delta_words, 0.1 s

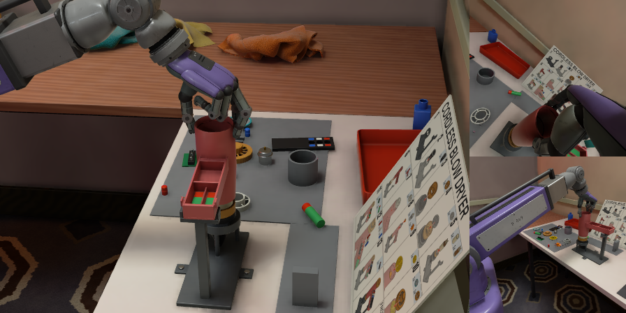R -51 563 1102, -2 100 -1, 98 1 -19, 55, tips 14 12 123, 24 82 124, 7 83 123, -8 29 64, -17 31 57. Base. Camera 795, -2 49 87, 100 4 0

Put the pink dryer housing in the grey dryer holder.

R down 6 tipaway 0 close 15t504543484i498482499m499474492r500499499l501500501 B500500500
